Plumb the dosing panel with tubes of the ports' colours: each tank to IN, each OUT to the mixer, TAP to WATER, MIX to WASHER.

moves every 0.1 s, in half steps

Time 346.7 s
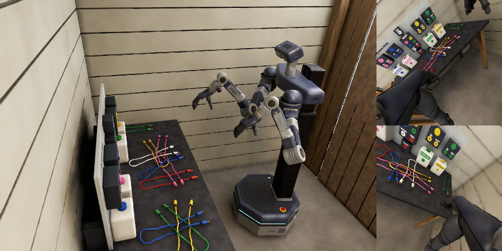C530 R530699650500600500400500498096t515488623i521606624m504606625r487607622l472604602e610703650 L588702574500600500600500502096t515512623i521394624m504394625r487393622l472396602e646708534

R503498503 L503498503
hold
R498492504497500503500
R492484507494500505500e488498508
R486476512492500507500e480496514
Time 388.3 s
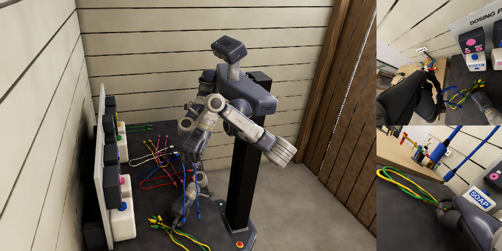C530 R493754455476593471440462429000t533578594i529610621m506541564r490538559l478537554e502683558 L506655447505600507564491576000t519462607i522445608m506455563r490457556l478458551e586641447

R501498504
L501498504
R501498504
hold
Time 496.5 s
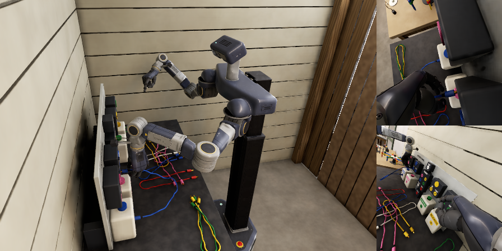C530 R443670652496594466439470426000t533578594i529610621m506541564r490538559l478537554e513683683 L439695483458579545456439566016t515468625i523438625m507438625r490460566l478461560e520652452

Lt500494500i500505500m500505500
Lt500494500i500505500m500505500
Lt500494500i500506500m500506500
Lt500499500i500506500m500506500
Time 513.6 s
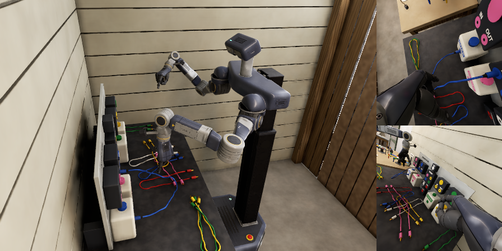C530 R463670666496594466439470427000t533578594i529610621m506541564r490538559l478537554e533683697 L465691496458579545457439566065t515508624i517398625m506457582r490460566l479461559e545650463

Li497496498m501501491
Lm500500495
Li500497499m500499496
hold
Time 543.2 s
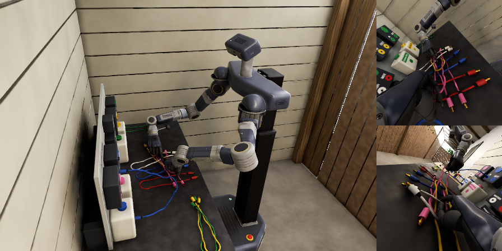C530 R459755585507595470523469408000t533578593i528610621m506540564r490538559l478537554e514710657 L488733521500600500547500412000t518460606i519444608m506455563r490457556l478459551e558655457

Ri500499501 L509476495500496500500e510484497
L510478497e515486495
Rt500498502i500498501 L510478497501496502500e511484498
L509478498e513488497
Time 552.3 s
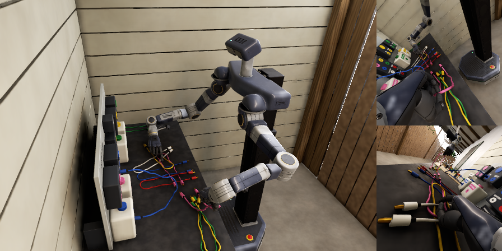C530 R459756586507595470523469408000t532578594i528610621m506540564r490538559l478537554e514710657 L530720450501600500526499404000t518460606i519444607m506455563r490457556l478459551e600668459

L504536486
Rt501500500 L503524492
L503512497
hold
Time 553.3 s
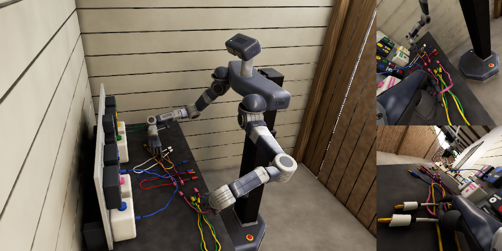C530 R459756586507595470523469408000t533578595i528610621m506540564r490538559l478537554e514710657 L531723448501600499526499403000t518460606i519444607m506455563r490457556l478459551e599671460

L500460516500502500500e505478496
Rt499500500 L501446520500504500500e507472496
L501438523e503470495
L501436523500502500500
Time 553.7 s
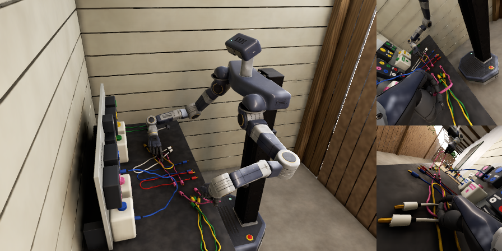C530 R459756586507595470523469408000t532578595i528610621m506540564r490538559l478537554e514710657 L530714452501600499524499403000t518460606i519444607m506455563r490457556l478459551e600665459

L501434523500504500500
L502436524500504500500
Rt500500499 L503440529500506500500
L506446532500506500500e503470497
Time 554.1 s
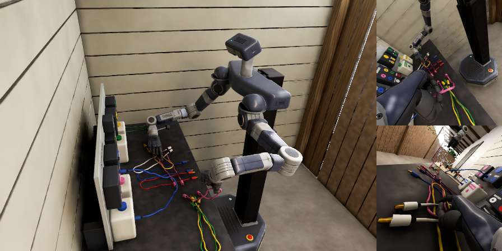C530 R459756586507595470523469408000t532578594i528610621m506540564r490538559l478537554e514710657 L531698458500600499520499402000t518460606i519444607m506455563r490457556l478459551e601660458

L508466528500508500500e504474499
L508492519502508499500e506478500
L510522502e503488500
Rt500500501 L510544487e504506502
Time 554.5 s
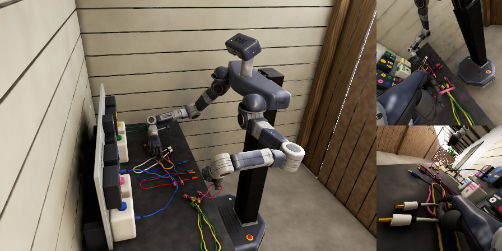C530 R459756586507595470523469408000t532578594i528610621m506540564r490538559l478537554e514710657 L533699460501600499516499401000t518460606i519444607m506455563r490457556l478459551e603655458

L510554478e503526503
L509558477e500530503
L507560478e497528503
L507562478e493524501
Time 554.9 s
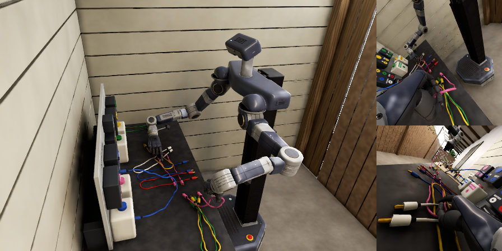C530 R459755586507595470523469408000t532578595i528610621m506540564r490538559l478537554e514710657 L534712454501600500516500401000t518460606i519444607m506455563r490457556l478459551e603661459

Rt501499500 L506562479
L507560481498500501500
L506560482
L506560482e489524502
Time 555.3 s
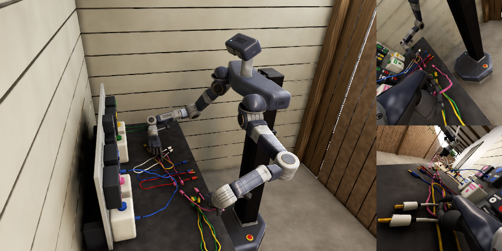C530 R459756586507595470523469408000t533578594i528610621m506540564r490538559l478537554e514710657 L535725450501600500516500401000t518460606i519444607m506455563r490457556l478459551e601668460

L504562483e484520500
L503560485
Rt499500501 L502556487
L503552492
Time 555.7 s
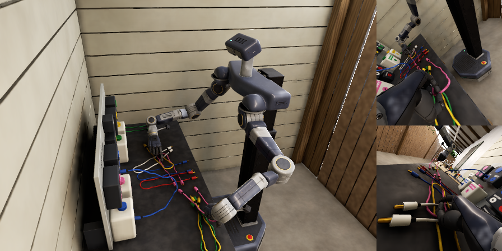C530 R459756586507595470523469408000t533578595i528610621m506540564r490538559l478537554e514710657 L536740446501600500516500401000t518460606i519444607m506455563r490457556l478459551e598673460

L503546495
L502538496
L502530496t501494496i501507496m500501503r500501502l501500501e486508499
L502526496t500502499i500499499m500500505r500502507l501502506
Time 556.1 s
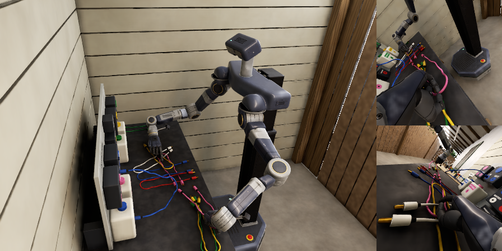C530 R459756586507595470523469408000t532578595i528610621m506540564r490538559l478537554e514710657 L536748444501600499516499401000t518460606i519444607m506455564r490458557l478459552e595677461

L500518497t500509501i499493500m500502509r500502508l501502507
Rt500500499 L502510499t500507501i499494501m500501505r500501507
Lt499514501i498487501m500500503r500500504l500500504
L501500502t500510500i499491500m500500502r500500502l500500502
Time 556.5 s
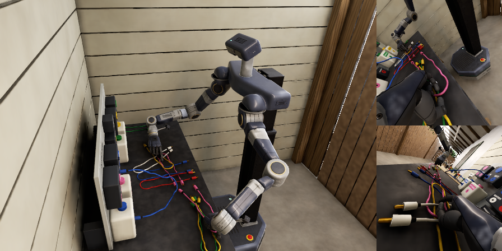C530 R459756586507595470523469408000t532578594i528610621m506540564r490538559l478537554e514710657 L536751444501600499516499401012t517472607i517434608m506456571r490460566l479461559e594678461

Lt499507500
Lm500500503
Lm500500502
Rt500500501 Lt500501500i500499500
hold
Lt500501500i500499500
hold
Lt500501500i500499500
L501496504
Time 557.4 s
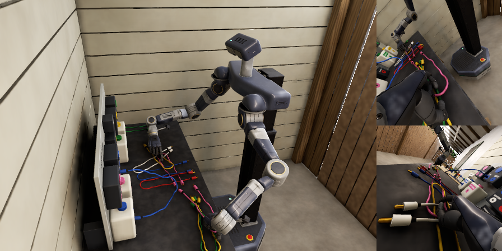C530 R459756586507595470523469408000t533578595i528610621m506540564r490538559l478537554e514710657 L536751444501600499516499401019t517477606i517429608m506457574r490460566l479461560e594678461

L501494504
L501490504
L500482506t500499500i500501500
L497474508
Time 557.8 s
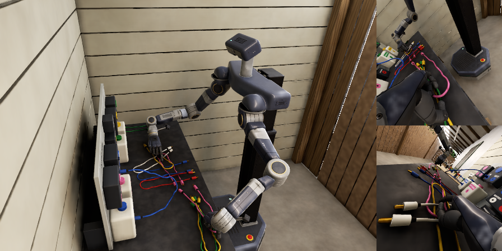C530 R459756586507595470523469408000t533578595i528610621m506540564r490538559l478537554e514710657 L536749444501600499516499401020t517477606i517429608m506457574r490460566l479461560e595677461

L495466512
L493458516t500497499i500503499m500500499r500500499l500500499
L490452519t500497500i500503500m500500501r500501500l501500500e509476495
L488450520t500497499i500503499m500500499r500500499
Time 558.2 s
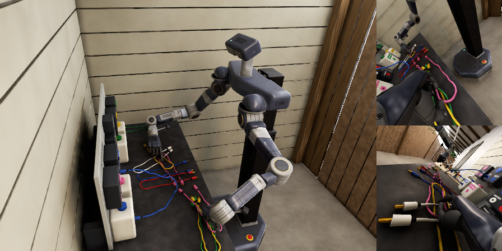C530 R459756586507595470523469408000t533578595i528610621m506540564r490538559l478537554e514710657 L534740447500600499516499401016t517475606i517431607m506457574r490460566l479461559e597674460

L490452522t500499501i500501501m500500501r500500501l500500501
L493462516t500498499i500503499m500500499r500500499l500500499
Rt501500500 L495476510t500501500i500500501m500500501r500500501l500500501
L498488504t500501500l501500500
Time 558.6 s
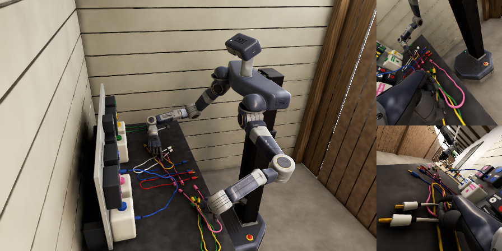C530 R459756586507595470523469408000t533578595i528610621m506540564r490538559l478537554e514710657 L532732450501600499516499401013t517473606i517434607m506457574r490460566l479461559e598671459

Ll500500501
hold
hold
Rt499500500 L493498514
L485494529t501499500
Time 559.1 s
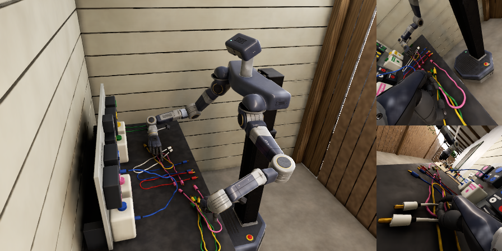C530 R459756586507595470523469408000t533578594i528610621m506540564r490538559l478537554e514710657 L531732451501600499516499401014t517474606i517432608m506457575r490460566l479461560e598671459

L471490549e493500498
L461490568500498500500e486500496
Rt500499500 L454490582e485504497
L452492588500498500500e480510498
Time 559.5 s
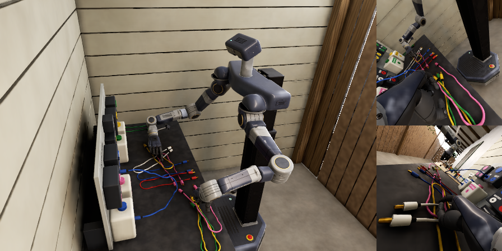C530 R459756586507595470523469408000t533578594i528610621m506540564r490538559l478537554e514710657 L524730462501600499517499401014t518473606i517432608m506457575r490460566l479461560e595672459

L453494590501496502500e475512498
L453494590501496502500e469512498
L453496590e461510497
L452498588501496502500i500501499e453510498
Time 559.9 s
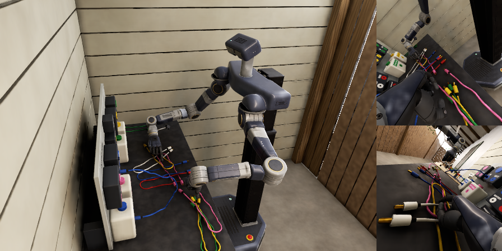C530 R459755586507595470523469408000t533578594i528610621m506540564r490538559l478537554e514710657 L512729484501600499519499402014t518473606i517432608m506457575r490460566l479461560e589674458

L452498588e449510499
L452500588498498501500i500501500e442510500
L449502588498496501500e436510502
L448502587501496502500e431508506
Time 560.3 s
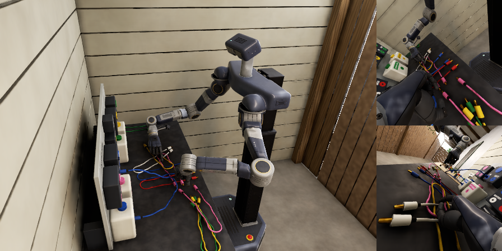C530 R459756586507595470523469408000t533578594i528610621m506540564r490538559l478537554e514710657 L501730504501600499522499402013t518473606i517433608m506457575r490460566l479461560e576676458

L449504585501496502500t500499500e425508511
L448508584e424508515
Rt500500501 L445510584501496502500e420508521
L443512581501496502500e420508526
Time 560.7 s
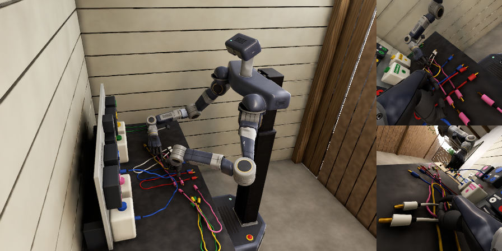C530 R459756586507595470523469408000t533578594i528610621m506540564r490538559l478537554e514710657 L488731522501600500525499403012t518472606i517433608m506457575r490460566l479461560e559677461

L442518576501494502500i500501500e422510532
L443522572500494503500
L448526565500494503500
L456530559501492502500
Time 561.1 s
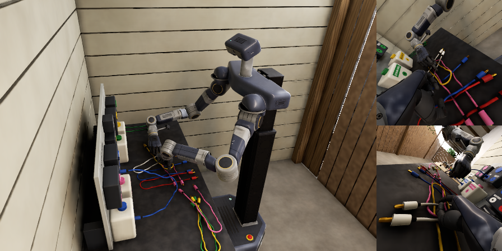C530 R459756586507595470523469408000t533578595i528610621m506540564r490538559l478537554e514710657 L477736536501600500528499404012t518472606i517434608m506457575r490460566l479461560e543679469

L471528549501492502500
L484522540e473506523
L493514529
L500508518
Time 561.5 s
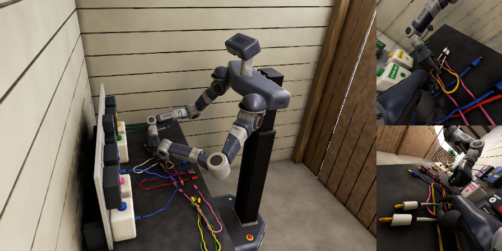C530 R459756586507595470523469408000t533578595i528610621m506540564r490538559l478537554e514710657 L471741547500600500532500405011t518472606i517434608m506457575r490460566l479461560e537681475

L502504509500498500500
hold
hold
hold
hold
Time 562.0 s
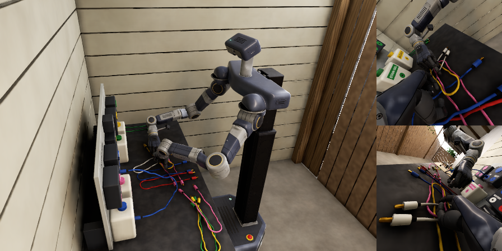C530 R459756586507595470523469408000t533578595i528610621m506540564r490538559l478537554e514710657 L471742548500600500533500405011t518472606i517434608m506457575r490460566l479461560e536682475

Rt499500500 L510506502498502501500
L517514504498504501500t500498500i501503499m500500499r500500499l500500499
L525524508501506502500i500502500
L528532508501506502500i500502499
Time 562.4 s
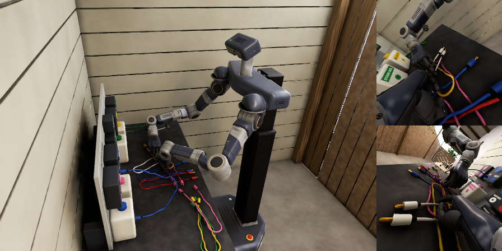C530 R459756586507595470523469408000t532578594i528610621m506540564r490538559l478537554e514710657 L474746550499600500529500404009t518470606i518436608m506457574r490460566l478461559e538684475

L522532507500504500500i500501500
Rt501500500 L511526504i501502499
L504522502500502500500t500497499i501504499m500500497r500500497l501500497e498506504
L503518500t500500501i500500501m500500501r500500501l501500500
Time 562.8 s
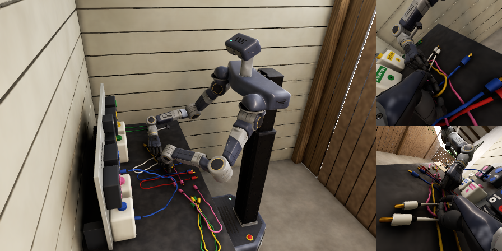C530 R459756586507595470523469408000t533578594i528610621m506540564r490538559l478537554e514710657 L476752550500600500528500404006t518469606i518439607m506457572r490460564l479461558e539687476

L503514500t500501501r500500501l500500501
Rt500499500 L503510500i499498501l500500502
hold
Li499499500
